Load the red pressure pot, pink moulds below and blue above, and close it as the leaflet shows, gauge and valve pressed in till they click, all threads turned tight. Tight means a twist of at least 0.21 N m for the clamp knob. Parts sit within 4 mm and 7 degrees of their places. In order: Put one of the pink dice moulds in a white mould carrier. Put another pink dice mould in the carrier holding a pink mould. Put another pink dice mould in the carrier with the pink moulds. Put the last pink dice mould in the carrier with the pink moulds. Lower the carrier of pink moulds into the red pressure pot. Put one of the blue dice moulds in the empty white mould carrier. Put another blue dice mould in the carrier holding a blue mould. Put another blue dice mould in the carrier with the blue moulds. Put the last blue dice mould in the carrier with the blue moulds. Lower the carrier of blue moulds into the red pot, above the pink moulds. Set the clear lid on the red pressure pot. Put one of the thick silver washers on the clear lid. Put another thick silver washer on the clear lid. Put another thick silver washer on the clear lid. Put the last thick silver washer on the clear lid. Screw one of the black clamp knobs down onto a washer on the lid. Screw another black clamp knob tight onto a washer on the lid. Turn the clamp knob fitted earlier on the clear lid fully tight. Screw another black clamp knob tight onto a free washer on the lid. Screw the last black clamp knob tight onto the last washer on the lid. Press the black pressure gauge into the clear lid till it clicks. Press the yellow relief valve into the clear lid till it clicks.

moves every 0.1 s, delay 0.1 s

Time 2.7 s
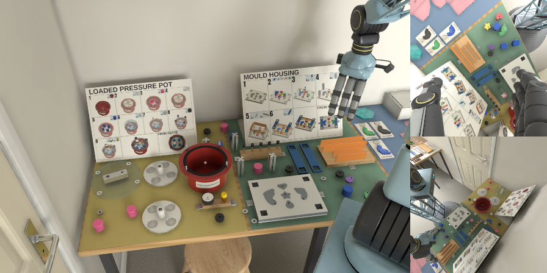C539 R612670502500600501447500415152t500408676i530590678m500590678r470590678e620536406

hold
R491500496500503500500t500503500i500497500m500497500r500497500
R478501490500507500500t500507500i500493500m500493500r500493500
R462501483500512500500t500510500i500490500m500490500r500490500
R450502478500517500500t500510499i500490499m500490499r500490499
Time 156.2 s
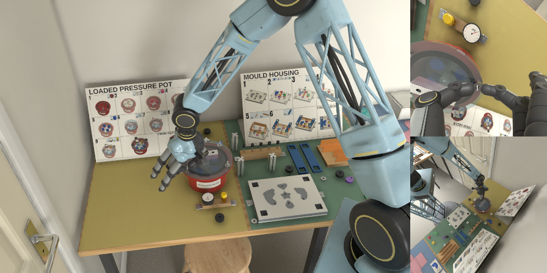C539 R471714468490598515416500445011t500480658i530611668m500515661r470610668e543554431

Rt500494500i500509493m500508500r500510493
Rt500493500i500511492m500509500r500511492
Ri500509493r500508494
Rt500498500r500506495
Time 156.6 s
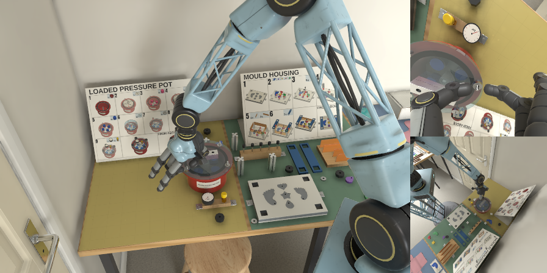C539 R471714468490598515416500445026t500474658i530621660m500523661r470620661e543554431

Ri500502498
Ri500504496
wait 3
R500499500
R500491500
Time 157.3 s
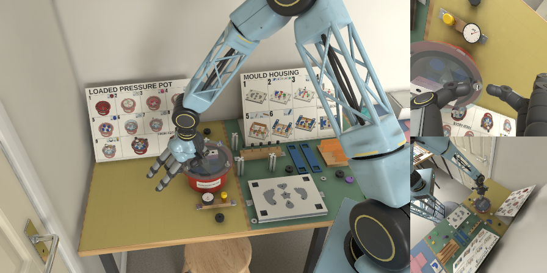C539 R471714468490598515416500445029t500472658i530621660m500525661r470624657e543554431

R501477500499500500500
R512475493498494499500
R529488482496482496500
R544502474494473494500
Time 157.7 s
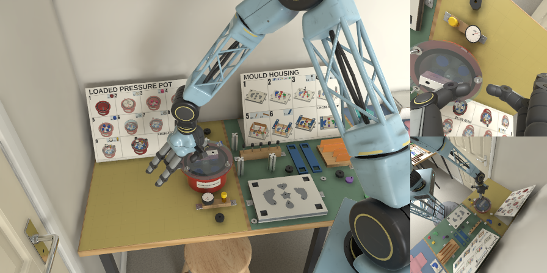C539 R473707467490599514418500443029t500472658i530622660m500525661r470624657e548551429

R552510469493469493500
R556514466493467492500
R556516464494466491500e528503512
R556516464495466490500e521502508
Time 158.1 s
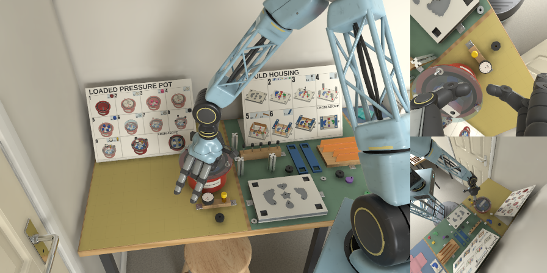C539 R493710454496600503449501414029t500472658i530622660m500525661r470624657e563549433

R556515465497467489500e512500503
R554517465498468489500e502499500
R549521467499470490500
R540526474499476492500
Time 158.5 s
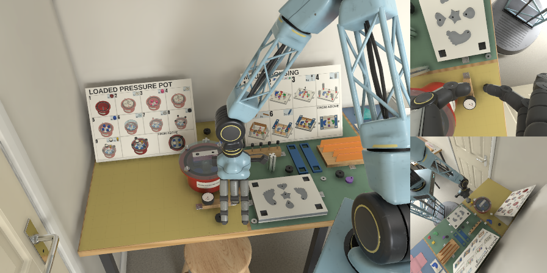C539 R516717439510600501495501400029t500472658i530622660m500525661r470624657e568549434

R523528485500486495500
R509524494
R502513498500499499500
hold
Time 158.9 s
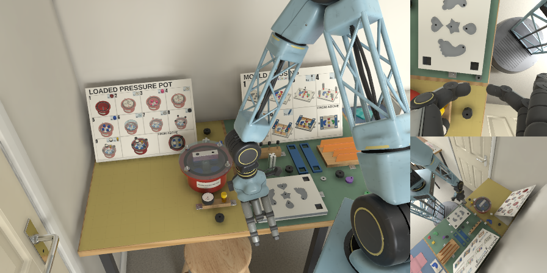C539 R527727432517599503518500402029t500472658i530622660m500525661r470624657e561553436

hold
hold
R499512501
R499523500
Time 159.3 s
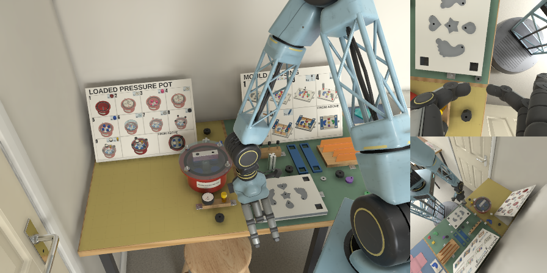C539 R527728432517598503518500402029t500472658i530622660m500525661r470624657e560553437

R499529500
R499527500e483523516
R500524500
R500520501
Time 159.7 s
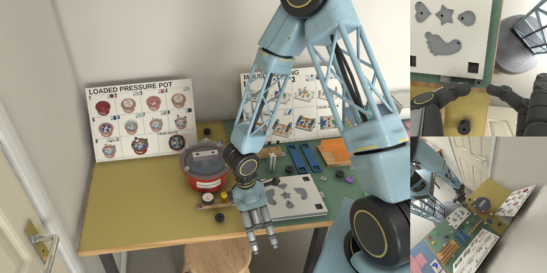C539 R527739432517598503518500402029t500472658i530622660m500525661r470624657e552562443

R500511500
R500504499
Rt500499501m500501501
hold
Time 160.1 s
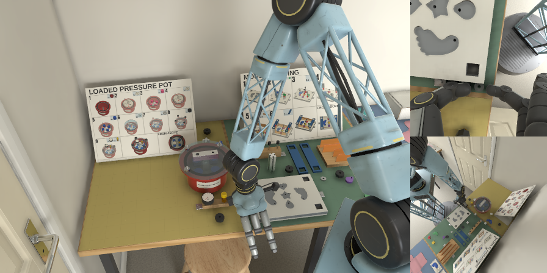C539 R527743432517598503518500402028t500473657i530622660m500525659r470624657e550566446

Rt500500501i500503497m500500501
Rt500504501m500497501
hold
Rm500497501
Rt500503501m500497501
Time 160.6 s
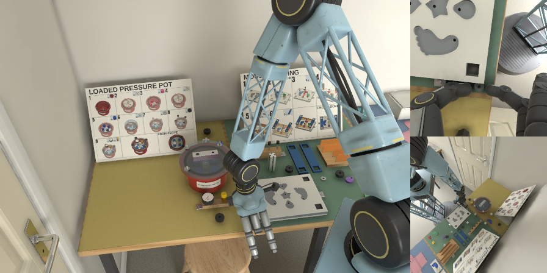C539 R527744432517599503518500402024t500475657i530621661m500523659r470624657e549566446

Rm500497501
Rt500502501m500497501
Rt500502501m500497501
Rt500502501m500497501
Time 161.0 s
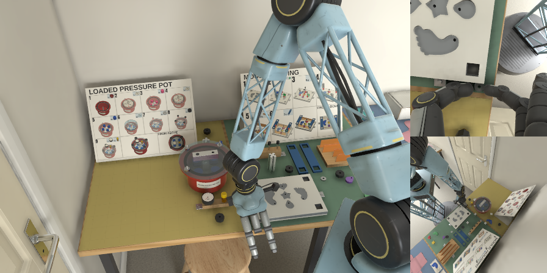C539 R527744432517599504518500402018t500478657i530621661m500519658r470624657e549566446

Rt500503502m500497502
Rm500497502
Rt500499501m500497501
Rt500499500i500503497m500499500r500499501
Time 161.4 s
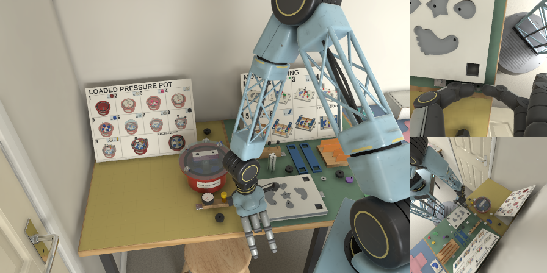C539 R527744432517599504518500402013t500480657i530621661m500516659r470624657e549566446

Rt500501499i500499500m500497498r500493506
Rt500501500i500496503
Rt500502500i500495504r500492506
Ri500497502r500492506
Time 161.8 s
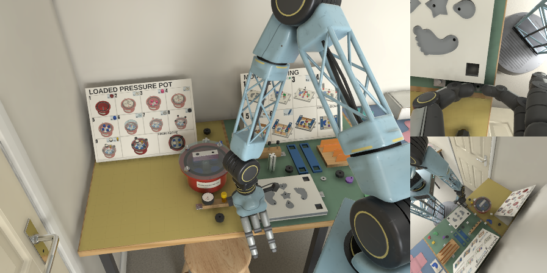C539 R527744432517599503518500402013t500479656i530613667m500516658r470617663e549566446

Ri500499501r500492506
Rm500496500r500492505
R500501500i500501499r500492505
R500497500
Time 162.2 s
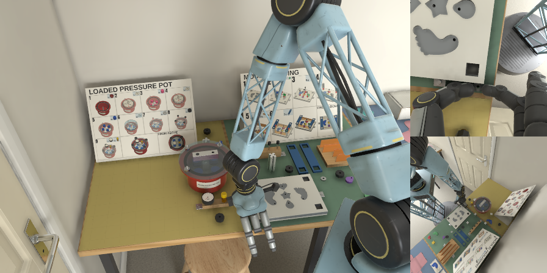C539 R527744432517599503518500402013t500479656i530611669m500516659r470607670e549566446

R500493500r500493504
R500489500t500503500
R500487500t500502500i500506496m500498499r500499500
R500486500i500508494r500504497
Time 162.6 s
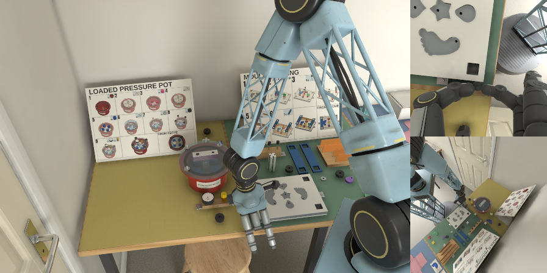C539 R527740432517598503518500402012t500479658i530607671m500515660r470601673e552563443

R499483501i500508494r500507496
R497474505500502500500r500506497
R494464512500505500500e531477487
R486460527499511500500i500506496r500502499
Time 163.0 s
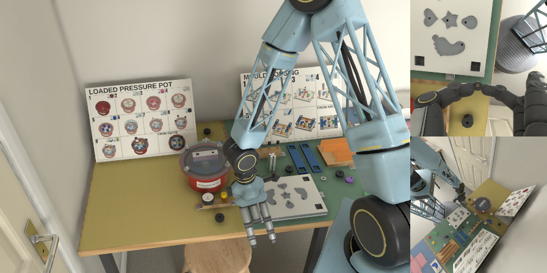C539 R526731434517598503516501401012t500479658i530610669m500515660r470608669e556557440

R479461543499517500500
R473466553499521500500t500503499m500497499
R471470556500522500500i500501499r500499501
R471473556500522500500i500499501m500496499r500497502
